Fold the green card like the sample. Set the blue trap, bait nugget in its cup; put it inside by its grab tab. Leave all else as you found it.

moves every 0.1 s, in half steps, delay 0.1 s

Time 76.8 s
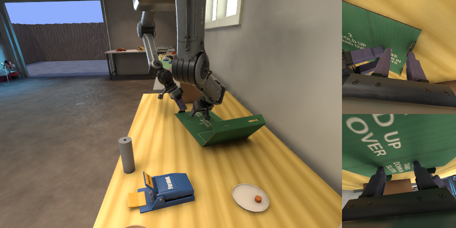C524 R538606493483573566403500474061e515521388 L518602498548587489472527592035e462491559

L504518495498500499500e510510495
hold
L499500502500500500500
L497484510506500502500
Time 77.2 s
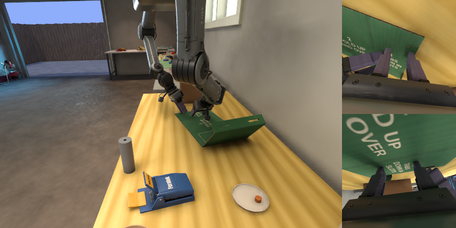C524 R538606493483573566403500474061e515521388 L519605497548587488472528592036e463494558

L496470520511500504500
L504474535515500505500
L512488543515500505500
L510496528510500503500
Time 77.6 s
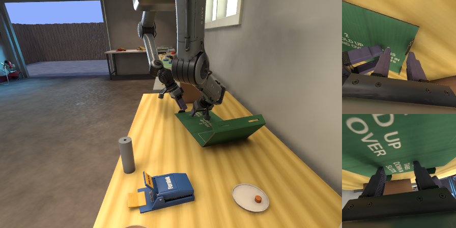C524 R538606493483573566403500474061e515521388 L519601502546589495471520594036e463491560

hold
L499500502
hold
hold
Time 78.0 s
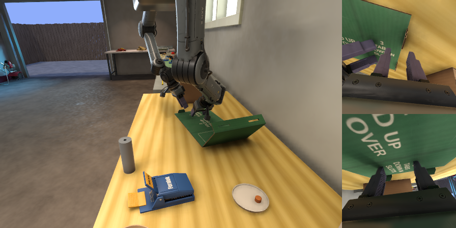C524 R538606493483573566403500474061e515521388 L520600505545589499471516594036e464490561

hold
hold
L496502499
hold
hold
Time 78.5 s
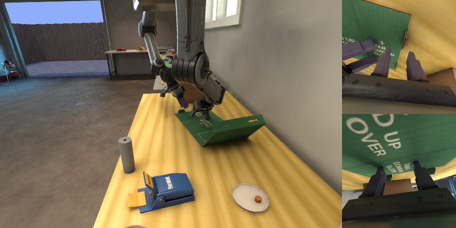C524 R538606493483573566403500474061e515521388 L520600505545589499471516594036e464490561

hold
R490502497496498499500e491500501 L513502504
R488484492496494499500e486502491 L529504507502500501500
R499476468498494499500 L547506510
R518484434 L555508511502500501500
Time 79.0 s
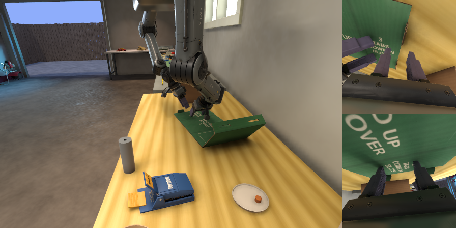C524 R537606492482574565404500472061e514522387 L522601506545589499471516594036e465491561

R528496410500498500500 L548512506
R529502406 L529516501
R523510425 L515518498
R515518450 L505518497
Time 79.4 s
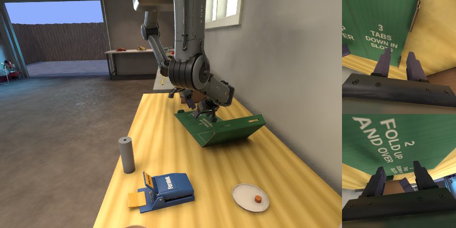C524 R541603475480574564405500470061e513522374 L533603507545589500471514595036e469493560

R508524475 L501518496
R502528492 L502518492
R499518502 L503512490
R499518498 L504504489
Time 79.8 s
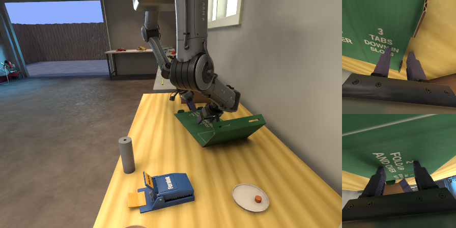C524 R543606468480574564405500470061e515521371 L534607507545589500471514595036e469496558

R499518498 L505504483500500500500
L506502479
L505494483
L505480485e505492510
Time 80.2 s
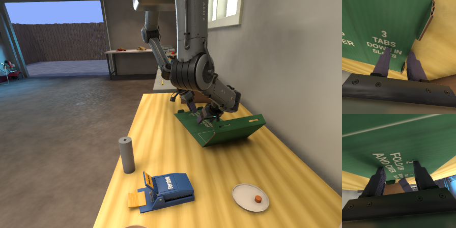C524 R543606468480573565405500470061e515521370 L534607505544590502470512595037e470498556

L505466483494500498500
L506458481492500498500
L506450473490500497500
L509440463
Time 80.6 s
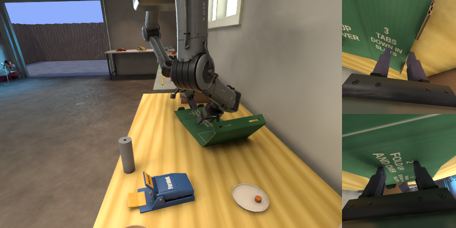C524 R544606468480573565405500470061e515521370 L535602504544590502470513595038e470495559

L513436452490502497500
L516440440490502497500
L519450431490500497500
L519464433490500497500
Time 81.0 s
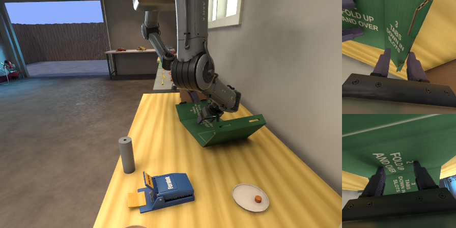C524 R544606468480573565405500470061e515521370 L537588497545589498471516594037e469493561

L505496476
L487528527498500499500e501484517
L480550552502500501500
L481554547502502501500
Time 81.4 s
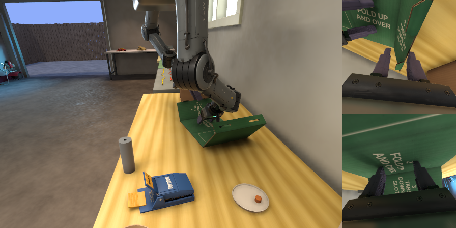C524 R544606468480573565405500470061e515521370 L538584492546589497470519594037e469494560

L484542539
L488528532
L492530519492500500500
R496516499496502499500 L499538502486500498500
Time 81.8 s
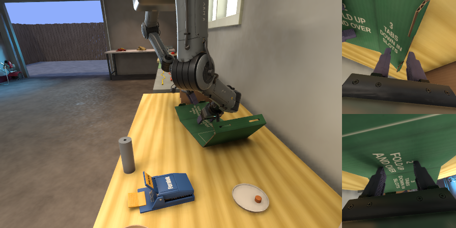C524 R544606468480573565405500470061e515521371 L535594503545589498471517594036e469491562

R496508499496510499500 L499526496489500496500
R496498499498518499500 L499508498
R492484498500528500500
R494468498501534498469
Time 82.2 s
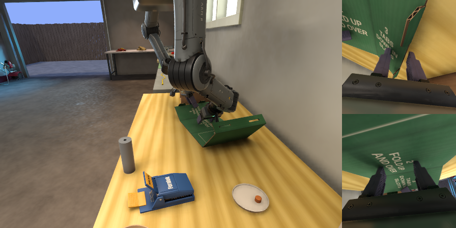C524 R544606468483574565403500474061e512521369 L535599503547588491471524593036e469492562

R494468492501536498500e420484482
R493476488500536500500e421482484
R489484480500536500500
R488490471502536499500 L500502500
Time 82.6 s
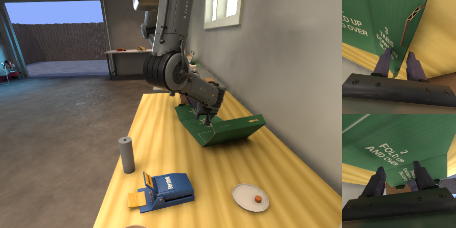C524 R542600467499574567400501498061e496518365 L535599503547588491471524593036e469491562

R487496467502536499500
R488500465501536498500
R486502464501536498500
R484502464501534498500
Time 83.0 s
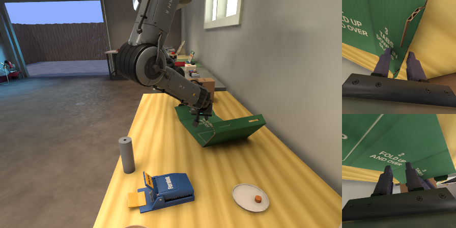C524 R540598460518573566403501525030e481513362 L535599503547588491471525593036e469492562

R486500464502534499500
R488500463502536499500
R487502460500536500500
R487504460500536500500
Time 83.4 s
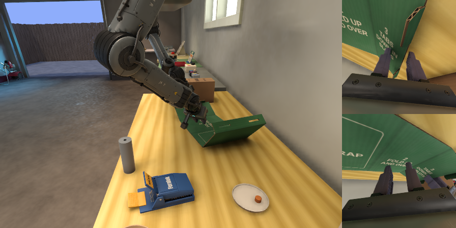C524 R537598452535572560413501550030e469506362 L535599503547588491471524593036e469492562

R489504461501536498500
R490504459501536498500
R490504459500534500500
R491506460500534500500
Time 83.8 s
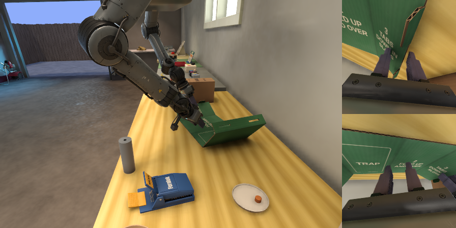C524 R534599442552572547433501574030e459500366 L535600503547588491471524593036e469492562

R496508457502536499500
R501510456502536499500
R500512458500532500500
R499512462500530500500
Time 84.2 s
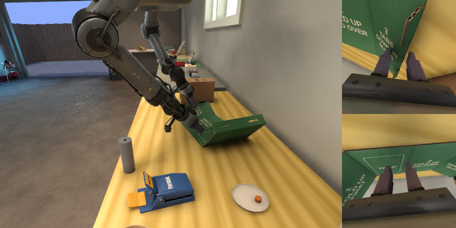C524 R533600433563571532454500589030e454496372 L535600503547588491471524593036e469492562

R498518472501522498500
R498524485500512500500
R500526494
R499526498500502500500
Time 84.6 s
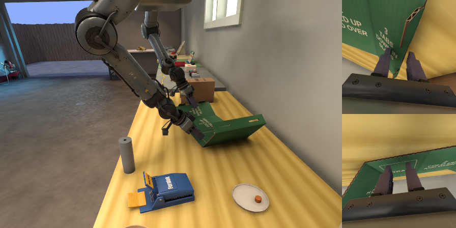C524 R532604426567571522469500595030e453495377 L534600503547588491471524593036e469492562

R498518499
hold
hold
hold
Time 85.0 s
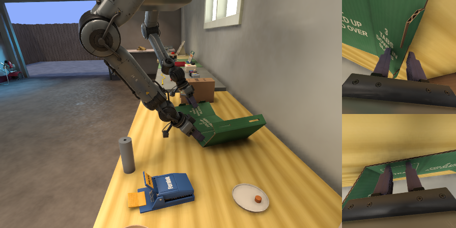C524 R533606427569570521470500596030e454496378 L535600503547588491471524593036e469492562

L500488485499498502500
L503478470501498504500
L507468463500500506500
L510462459498500508500
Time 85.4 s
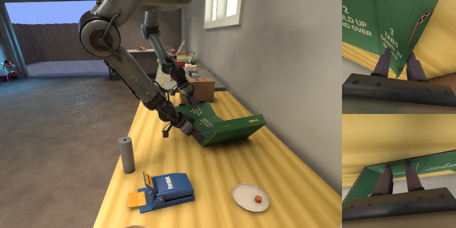C524 R533606427569569521471500596030e454496378 L535597500546589492470524592037e469492561

L512460460498500508500
L514460460498502506500
L513462466502502507500e516508496
L511466472504500507500e516510495
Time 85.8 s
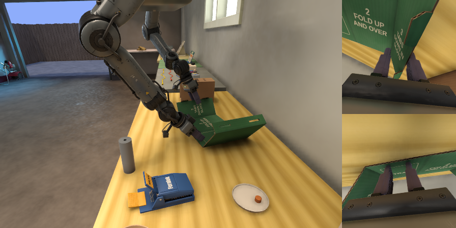C524 R533606427569569521471500596030e454496378 L537590493541591491470523592036e470493561

L510466474505500506500
L511464472505502506500
L510462468506502506500
L511462464508500507500
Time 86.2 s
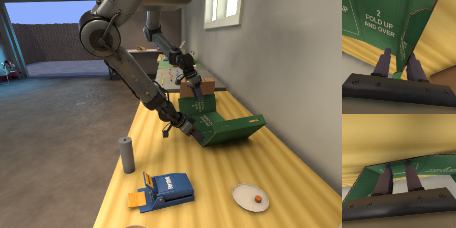C524 R533606427569569521471500596030e454496378 L539581486536593494469518593036e473496559

L513462458508500507500
L515460457509500505500
L517460453509500505500
L517464451507500504500
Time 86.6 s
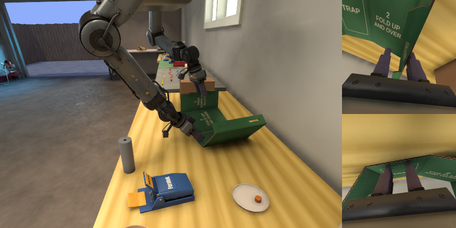C524 R533606427569569521471500596030e454496378 L542572478532595500469511594036e480502554

L518468447506500502500
L519472445506500502500
L520476441
L518480441502500501500
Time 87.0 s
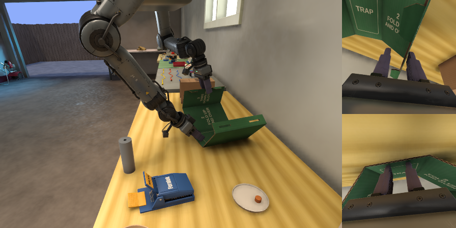C524 R533606427569569521471500596030e454496378 L546565467529595505469505595036e495507547

L518486441502500501500
L521490439
L521494438
L521498439
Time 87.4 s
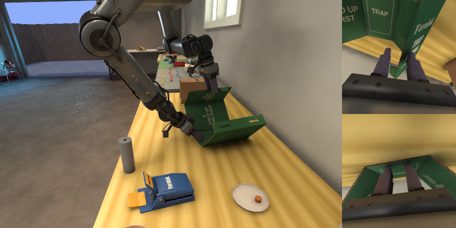C524 R533606427569569521471500596030e454496378 L550562455529596506469503595036e504513535

L521502439500500500500
L521506439
L521510439
R493512496 L519512445
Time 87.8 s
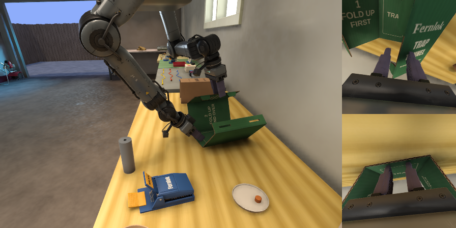C524 R533606427569569521471500596030e454496378 L555562440529596506469503595036e510516521

R487496494499498504500 L511508466
R478478491499496504500
R462470486501496502500
R451478475506498502500 L500502500
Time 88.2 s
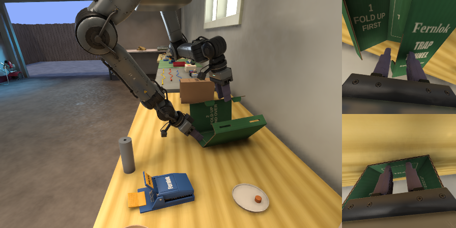C524 R530604425567571522469500595030e452494376 L557563432529596506469503595036e513517514

R465490464515500505500
R491494462526500510500
R509498459534500513500
R512498455536500511500
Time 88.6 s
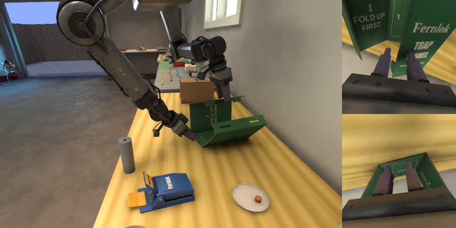C524 R523601419564570530469488594030e449489366 L557563432529596506469503595036e513517514

R514498456536500511500
R514498456536500511500
R516498455536500511500
R515496457534500511500
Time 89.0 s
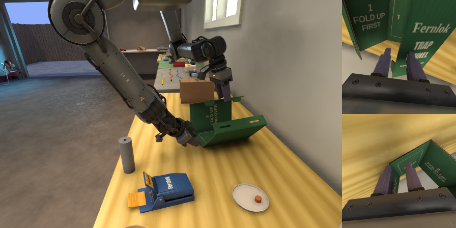C524 R526600409559565549472460587030e454489352 L557563432529596506469503595036e512517514

R511496464529500509500
R508498473520500508500
R504500487511500505500
hold
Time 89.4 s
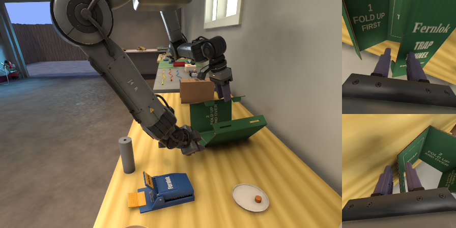C524 R528599401554557562475441577030e460490342 L557563432529596506469503595036e512517514

hold
hold
R519502506
R540502512501502498500
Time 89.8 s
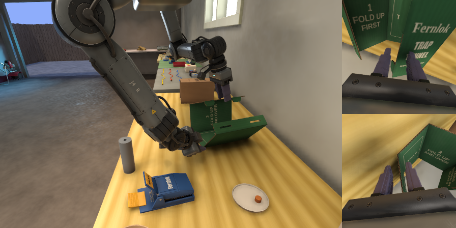C524 R529599400554556563476439576030e461491342 L557563432529596506469503595036e512517514

R552500516
R544500514 L500500500
R527500508
hold
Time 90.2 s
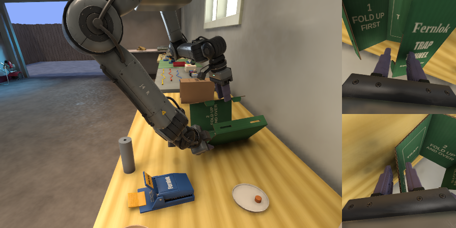C524 R537599403555556562476439576030e464495343 L557563432529596506469503595036e512517514

hold
R500500500500500500470
hold
hold
hold
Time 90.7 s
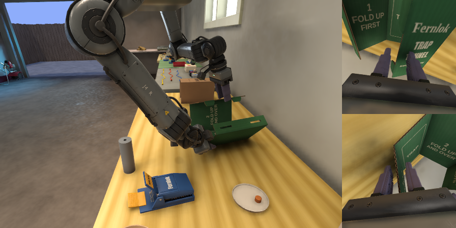C524 R539599404555556562476439576030e465495343 L557563432529596506469503595036e513517514

hold
hold
hold
R498500501492500498500
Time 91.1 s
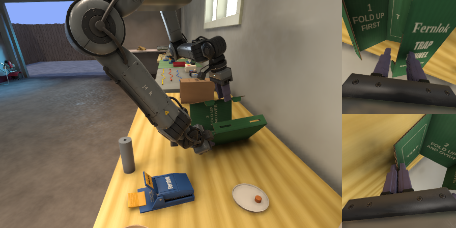C524 R539599404555556562476439576006e465495343 L557563432529596506469503595036e513517514

R496498505485500495500
R495496511477500493500
R496494513469500491500
R496494513468500490500e465488537
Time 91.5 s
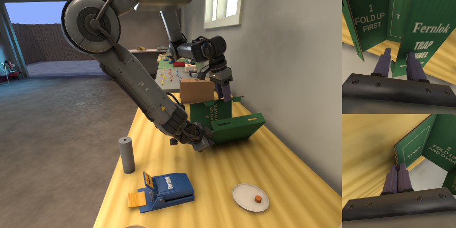C524 R539599405557560556474448582006e461494346 L557563432529596506469503595036e513517514

R496494513468500490500
R496496513468500490500
R496496513468500490500
R496498513468500490500
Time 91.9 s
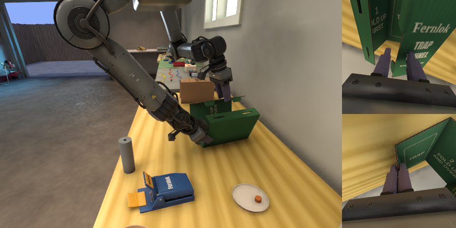C524 R538598408562568540471472592006e455491354 L557563432529596506469503595036e513517514

R496500513468500490500
R496500511473500492500
R497500510481500494500 L501502498
R498500506489500496500 L504506489
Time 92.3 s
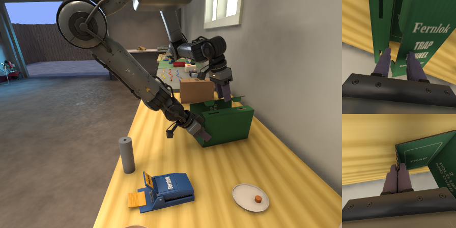C524 R537597410566571524470496595006e451491363 L557563432529596506469503595036e513517514

L506508479
L508510473
L508510475
L505506485
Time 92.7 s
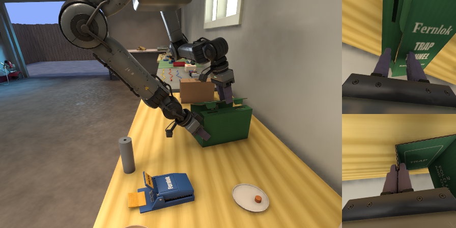C524 R537597411568571520470501595006e450491366 L558564429529596506469503595036e514517510

hold
hold
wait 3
R501502498
hold
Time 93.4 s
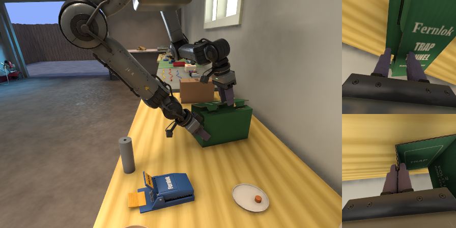C524 R537597411568571521470501595006e450491366 L559565426529596506469503595036e514517508

hold
L501502496
L502504494
L502506494
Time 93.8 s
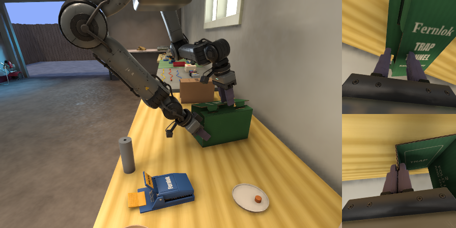C524 R537597411567571521470501595006e450491366 L559565426529596506469503595036e514517508

R502502501 L501510496
L501512496
L499512496
L499512496
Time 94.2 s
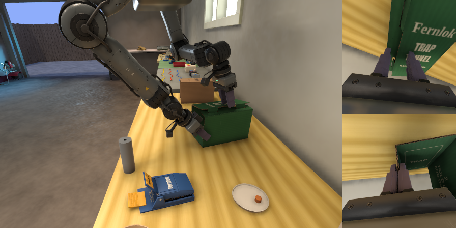C524 R537597411568571521470501595006e450491366 L560567425529596506469503595036e514518507

L502512494
L501510496
L500508500
L499510502
